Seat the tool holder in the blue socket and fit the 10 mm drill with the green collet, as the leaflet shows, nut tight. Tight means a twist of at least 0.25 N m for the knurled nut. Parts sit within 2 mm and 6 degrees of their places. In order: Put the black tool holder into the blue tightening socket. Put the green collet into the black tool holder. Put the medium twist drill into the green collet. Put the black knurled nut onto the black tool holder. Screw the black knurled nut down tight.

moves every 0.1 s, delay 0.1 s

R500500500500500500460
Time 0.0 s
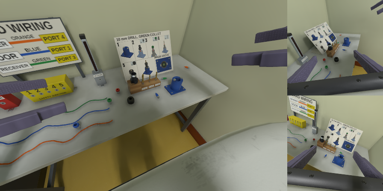C548 R563526314448546572577487563128e631555233 L440547295560535572577497436128e385587209

R492499506499500500460
R479499515498501500460
R467499522497501499460
R460499526496501499460
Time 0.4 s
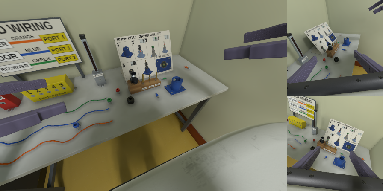C548 R557526318449548572577488562092e632550237 L440547295560535572577497436128e385587209

R458500528496502500500
R458503529496502500500
R458507529496502500500
R459511528496502500500
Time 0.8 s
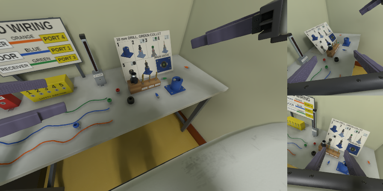C548 R539527331452554569578492561062e633534266 L440547295560535572577497436128e385587209

R460516527497502500500e467500564
R462521526497502499500e469501550
R464525525497502499500e470504541
R466529524497502499500
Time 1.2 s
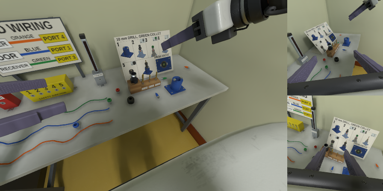C548 R521535343454558567580495560062e619533296 L440547295560536572577497436128e385587210

R469533523497502500500
R471537521498502500500
R473539519498501499500
R473539519498501499500
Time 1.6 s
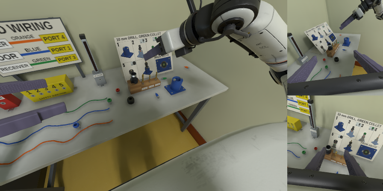C548 R507550352456562565581497558062e606538309 L440547295560536572577497436128e385587209

R474540519498501500500
R474540519497501500500
R475538519498501499500
R477536518498501499500e479513509
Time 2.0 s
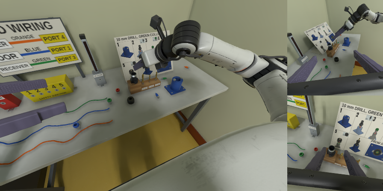C548 R494568361457565563582500557062e596547315 L440547295560536572577497436128e385587209

R482530514e484509506
R487521511499501500500
R493512507
hold
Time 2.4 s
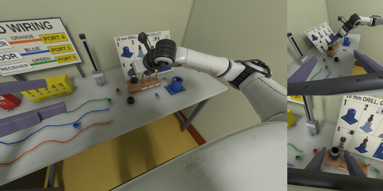C548 R486579366458567562583500556062e588552319 L440547295560536572577497436128e385587209

hold
hold
hold
R497513506
R493525512
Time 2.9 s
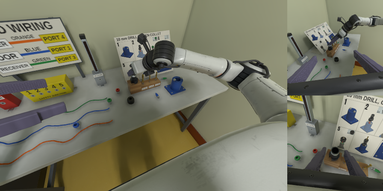C548 R486580367458566562583500556062e587552319 L440547295560535572577497436128e385587209

R492526512
R494520510
R497511505
R499503501
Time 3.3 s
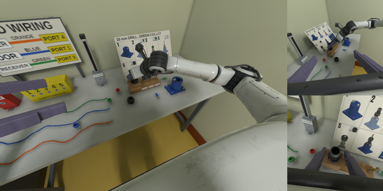C548 R484590372458567562583500556062e585557319 L440547295560536572577497436128e385587209

hold
R500500500500500500460
R500500500500500500460
R500500500500500500460
hold
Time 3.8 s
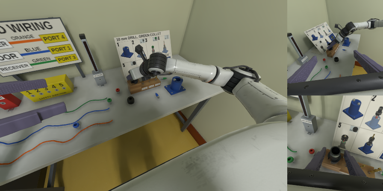C548 R483591372458566562583500556062e585557319 L440547295560535572577497436128e385587209

R500500500500500500460
R500500500500500500469
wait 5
R500484500
R500467500
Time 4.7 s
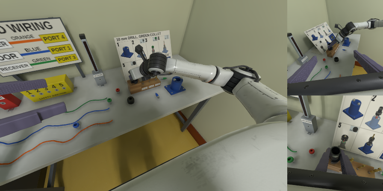C548 R483591372458566562583500556031e585557319 L440547295560535572577497436128e385587209

R499453500
R501452499501501500500
R507454501501503500500e497477505
R516459501501506501500
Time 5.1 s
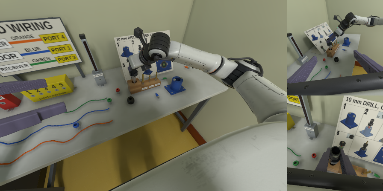C548 R484574372459567562584500555031e583550321 L440547295560535572577497436128e385587209

R530474502501512501500
R541489503500517500500
R545496503500518500500
R547498503500519500500
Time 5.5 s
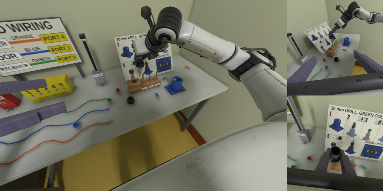C548 R496563373470567568592500540031e586544321 L440547295560535571577497436128e385587209

R547500503501519500500
R547500502501519500500
R548501502500519500500
R548501502500519500500
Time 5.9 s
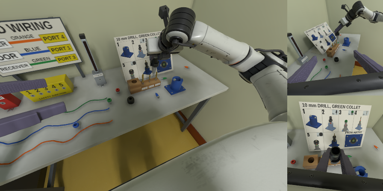C548 R516563374491566574599500512031e593543317 L440547295560535571577497436128e385587209

R549503502500519500500e518498490
R549504502500519500500e519496489
R548505502500518500500
R544506502500516499500
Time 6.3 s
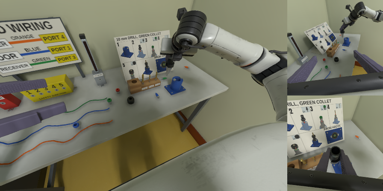C548 R538564375512567573599500484031e601543313 L440547295560535571577497436128e385587209

R534506501500512499500
R524504500500508500500
R512501500501504500500
hold
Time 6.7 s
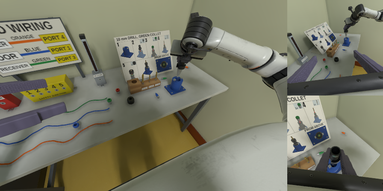C548 R554567375526567570594500465031e606543309 L440547295560535572577497436128e385587209

R499499499
R499499499500500500500
R499501499
R499512499
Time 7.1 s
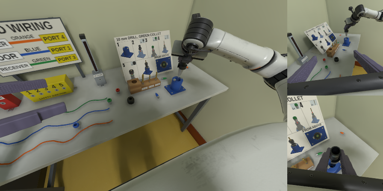C548 R555568375527567570593500464031e606543308 L440547295560536572577497436128e385587209

R499525499
R500532499
R500532499
R500526499
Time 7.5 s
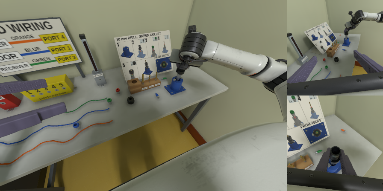C548 R555578375527567570593500464031e607546307 L440547295560536572577497436128e385587209

R500519499
R500514499
R500511499
R500506499
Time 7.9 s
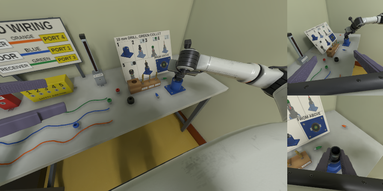C548 R555588375527567570593500464031e608549306 L440547295560536572577497436128e385587209

hold
hold
R500502499500500500520
hold
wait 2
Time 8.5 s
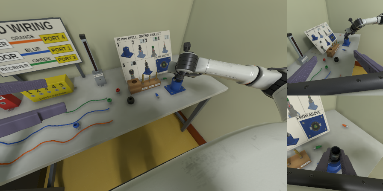C548 R555589375527566570593500464031e608550306 L440547295560535572577497436128e385587209

hold
R500500500
R500491500
R500475500
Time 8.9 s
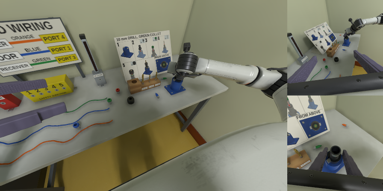C548 R555589375527566570593500464051e608550306 L440547295560535572577497436128e385587209

R493467498500498500500
R481468494500494500500
R469479490500489500500e490493509
R459496487500486500500e490499509
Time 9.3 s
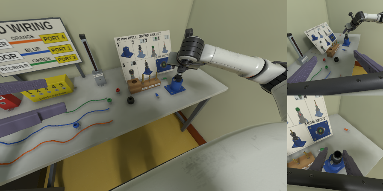C548 R549576373522566572596500470051e606547308 L440547295560535572577497436128e385587209

R454508485500484500500e488505509
R453512484500483500500e485506509
R453511483500483500500
R453510484500483500500
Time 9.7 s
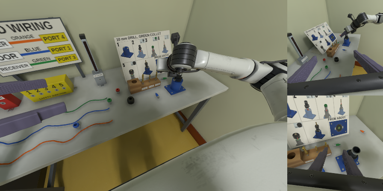C548 R529579367504566575600500495051e601548312 L440547295560535572577497436128e385587209

R453511484499483500500
R453511484500483500500
R453511483500482501500
R453511483500482501500
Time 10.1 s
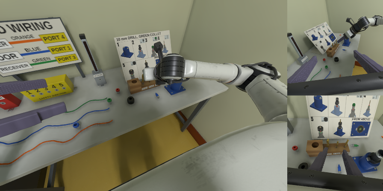C548 R508584359485566573598499521051e593552316 L440547295560536572577497436128e385587209

R453510483500483500500e481505508
R453511483500483500500
R453511483500483501500
R453511483500483501500
